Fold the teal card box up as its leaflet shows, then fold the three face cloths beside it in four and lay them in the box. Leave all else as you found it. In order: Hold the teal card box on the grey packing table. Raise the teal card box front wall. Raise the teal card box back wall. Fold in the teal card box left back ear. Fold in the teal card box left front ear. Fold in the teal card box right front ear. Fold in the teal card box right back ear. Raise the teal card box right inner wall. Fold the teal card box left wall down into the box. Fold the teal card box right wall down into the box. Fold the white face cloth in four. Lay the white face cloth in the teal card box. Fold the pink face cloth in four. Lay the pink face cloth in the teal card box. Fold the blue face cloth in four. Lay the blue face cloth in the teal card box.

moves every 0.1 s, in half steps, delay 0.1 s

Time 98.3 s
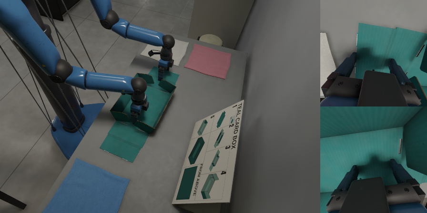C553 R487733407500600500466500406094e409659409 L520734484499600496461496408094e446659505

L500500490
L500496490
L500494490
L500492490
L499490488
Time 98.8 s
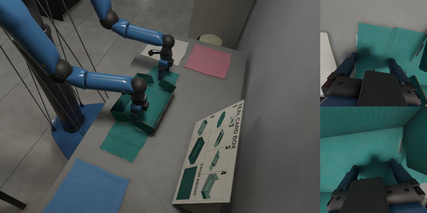C553 R487733407500600500466500406094e409659409 L520733484499600497461496408094e445659505

L499490488
L499494488
hold
hold
hold
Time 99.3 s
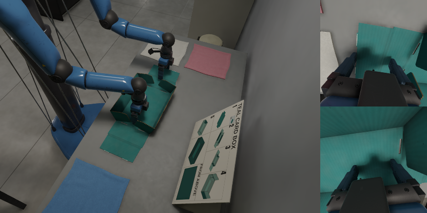C553 R487733407501600500466500406094e409659409 L520730484499600497461497408094e445659505

hold
L499496488
L498488484
L497484482
L496482481
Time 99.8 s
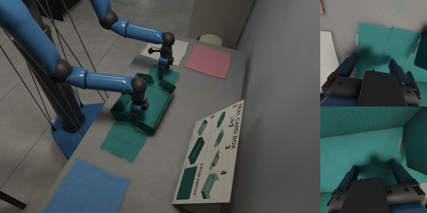C553 R487733407501600500466500406094e409659409 L520728483499600497461497408094e444659505

L495482479
L494480475
L493480473
L492482471
L495492479
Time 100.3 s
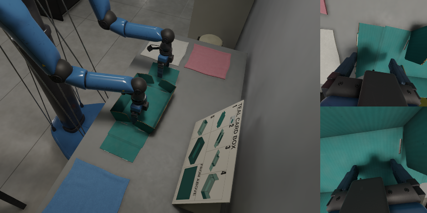C553 R487733407501600500466500406094e409659409 L518721480499600497461497408094e443659504

L498502487
hold
hold
L495498479
L491488467
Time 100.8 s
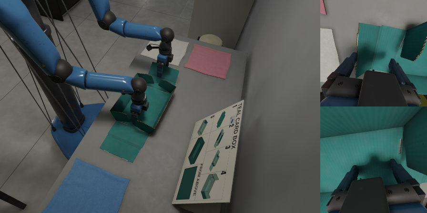C553 R487733407501600500466500406094e409659409 L518719479499600497461497408094e443659504

L489486461
L488490459
L486494458
L486498458
L486502458
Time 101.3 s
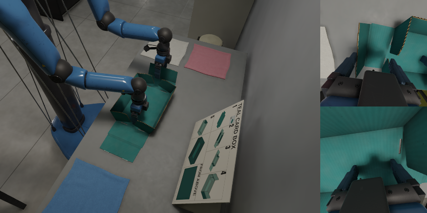C553 R487733407501600500466500406094e409659409 L514714470499600497461497408094e442659502

L488506459
L489510461
L490512465
L492514469
L494516475
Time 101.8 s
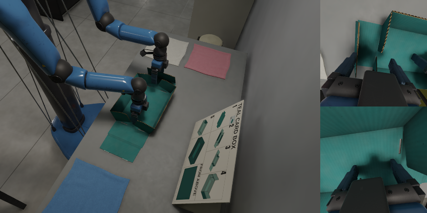C553 R487733407501600500466500406094e409659409 L510715460498600496460496408094e441659500

L498512484
hold
hold
hold
L510504510
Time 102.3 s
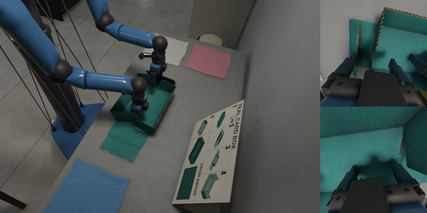C553 R487733407501600500466500406094e409659409 L508717457498600496460495408094e441659499

L515506524500500500460
L519510533503500500460
L521516539503500500460
L521522539503502500500
R497532500 L521524539501502502460
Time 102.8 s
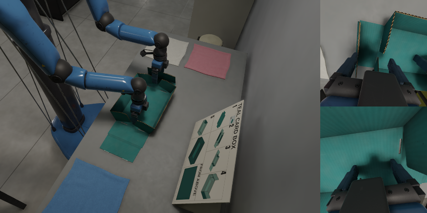C553 R487733407501600500466500406094e410659409 L511715463499600498461498408081e441659500

L520526535500500500460
L519530533500500500460
L518532531498502501468
L518536531
L518536531500500500500
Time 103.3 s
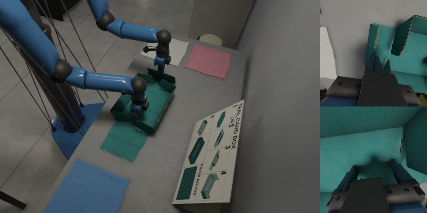C553 R487733407501600500466500406094e410659409 L515716472500600500460500408000e442659502

L517542530
hold
R497534500 L509546509
hold
hold
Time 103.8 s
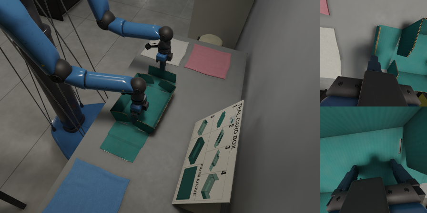C553 R487733407501600500466500406094e410659409 L517715477501600500460500408000e443659503

hold
L506534501
L506522501501500502540
L507510502501500502540
L505502504498500501540
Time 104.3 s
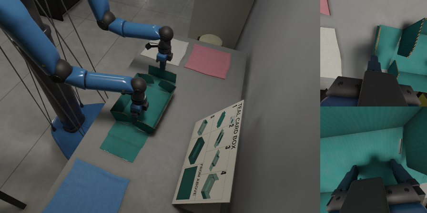C553 R487733407501600500466500406094e410659409 L517715477500600501460501408000e443659503

L506496505498500501540
R497530500 L508492507500500500540
L510492507500500500540
L510498507501500502540
L510502507500500500540
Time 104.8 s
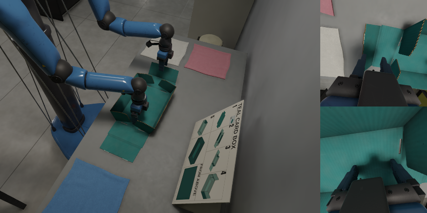C553 R487733407501600500466500406094e409659409 L518713479500600500460500408050e442659504

L508504507500500500537
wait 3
R497530500
hold
hold
L506506498
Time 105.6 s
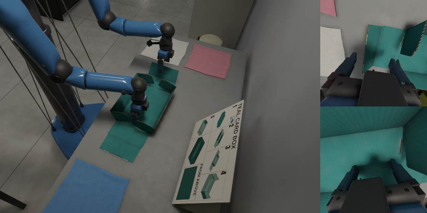C553 R487733407501600500466500406094e409659409 L518713481500600500460500408094e443659504

hold
hold
hold
L502518496
L501532494
L501538492
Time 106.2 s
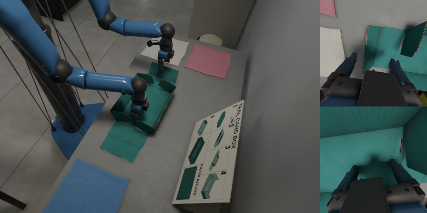C553 R487733407501600500466500406094e409659409 L518714480500600500460500408094e443659504

L502538489
L501530487
L500518490
L501510492
hold
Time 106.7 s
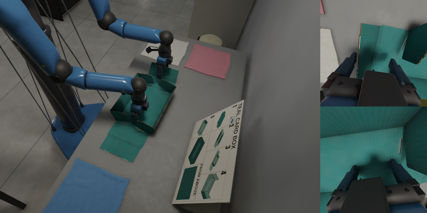C553 R487733407501600500466500406094e409659409 L517722478500600500460500408094e443659503

hold
L503502498500500500460
L503502498500500500460
L504504499501500502460
hold
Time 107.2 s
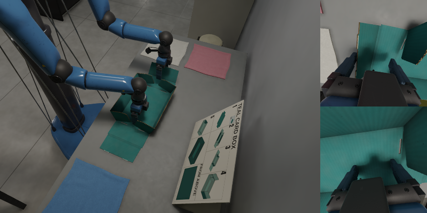C553 R487733407501600500466500406094e409659409 L517722478500600500460500408094e442659503

L506502498500500500460
L503504498500500500460
L503504498500500500460
L503504498501500502460
L503504498501500502460
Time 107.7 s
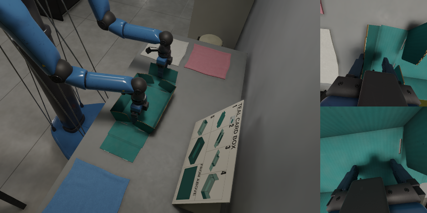C553 R487733407501600500466500406094e409659409 L517722478501600500460501408046e442659503

L503508498498500501462
hold
hold
L503514498501500502500
hold
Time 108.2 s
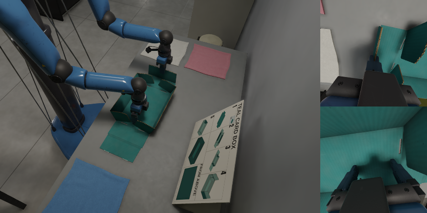C553 R487733407501600500466500406094e410659409 L517721478501600500460500408003e442659503

hold
L504508499
L504502499
L503496498
L503488498
L502482496
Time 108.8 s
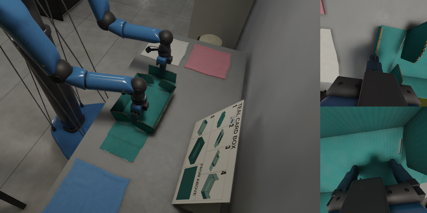C553 R487733407500600500466500406094e409659409 L517721477501600500460500408002e442660503

L501476494
L501472492
L499470488
L497468482
L495466479
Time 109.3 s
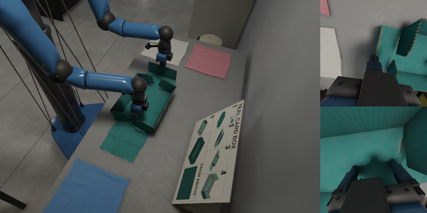C553 R487733407500600500466500406094e409659409 L517713476501600500460501408002e442659503

L493466473
L492468469
L488474464
L487478462
L487484462
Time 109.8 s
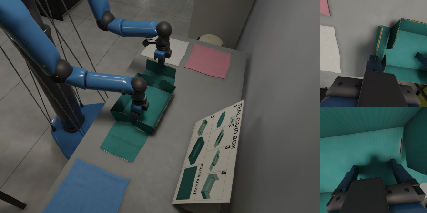C553 R487733407500600500466500406094e409659409 L514704469501600501460501408002e442659501

L487490462
L490494465
L492500471
L493502478
L497504482
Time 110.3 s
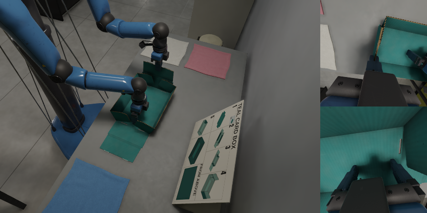C553 R487733407501600500466500406094e409659409 L510700460501600501460501408002e442659498

hold
hold
hold
L503504498500500503540
L504504499500500503540
L504504499500500503540
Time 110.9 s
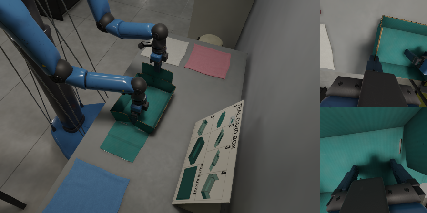C553 R487733407501600500466500406094e409659409 L509700458501600501460501408002e442659498

L506506501500500503540
L507504502498500501540
L507502502498500501540
L508500504501500502540
L509498506501500502533
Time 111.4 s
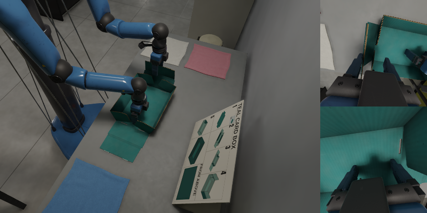C553 R487733407501600500466500406094e409659409 L509700459500600500460500408068e442659498

L509494506
L508490504
L506484501
L504482499500500500500
L503490498
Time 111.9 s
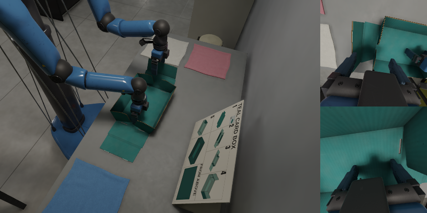C553 R487733407501600500466500406094e409659409 L510696461500600500460500408094e443659498

hold
hold
L506504498
R497524500 L504502495
R494492499501504502500 L495502476
R493454498501510502500 L488502457
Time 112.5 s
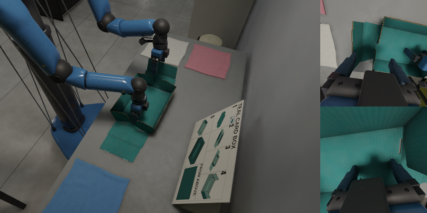C553 R487733407500600500466500406094e409659409 L510696460500600500460500408094e443659498

R498418494500510500500 L482502449
R492410489 L475502449
R486420478 L476510453
R482434466 L479520458
R477458445 L484530462
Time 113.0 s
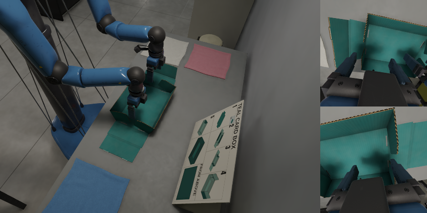C553 R485713404500600500461500408094e405660408 L504697447500600501460501408094e443658494

R471480427 L488540467
R467494418 L491546474
R466498416502500499500 L493550483
R465506419504500499500 L494552492
R465516422504500499500 L498554497
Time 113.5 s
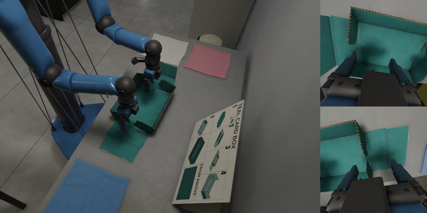C553 R476709383501600502461502408094e400661405 L501709439500600501460501408094e442658492

R467526425503500498500 L499554498
R472536431503500498500 L500554500
R477552442 L500556500
R483568456 L500556500
R487580472 L499554498
